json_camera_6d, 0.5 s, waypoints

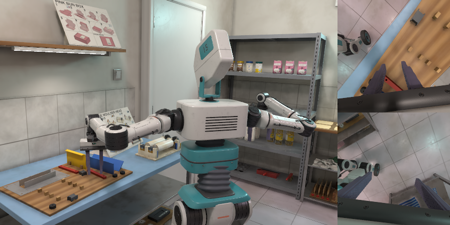R 565 163 1699, -3 98 19, 95 -3 32, 128. L -365 292 1346, -2 98 20, -97 2 -23, 46. Base. Camera 635, 3 -98 -19
{"right": {"position": [0.565, 0.163, 1.699], "rotation": [-0.318, -0.185, 0.930, 0.948, -0.032, 0.317], "gripper": 0.128}, "left": {"position": [-0.365, 0.292, 1.346], "rotation": [0.227, 0.197, -0.954, -0.974, 0.024, -0.226], "gripper": 0.046}, "base": [0.000, 0.000, 0.000]}

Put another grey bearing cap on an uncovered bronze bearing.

{"right": {"position": [0.565, 0.163, 1.699], "rotation": [-0.317, -0.185, 0.930, 0.948, -0.033, 0.317], "gripper": 0.128}, "left": {"position": [-0.429, 0.327, 1.245], "rotation": [0.753, 0.143, -0.642, -0.657, 0.123, -0.743], "gripper": 0.046}, "base": [0.000, 0.000, 0.000]}
